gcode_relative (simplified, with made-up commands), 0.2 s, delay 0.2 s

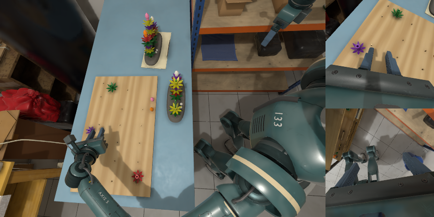R 307 -282 200, 0 0 -100, 0 -100 0, 110. L 545 503 81, 66 -39 -65, -51 -86 0, 30. Base. Camera 234 335 681, 30 -17 -94, -68 -73 -9

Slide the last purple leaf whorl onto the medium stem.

T2 G91 G1 X10.2 Y15.6 Z-3.8 A0.3 B0.3 C7.3 S30.3
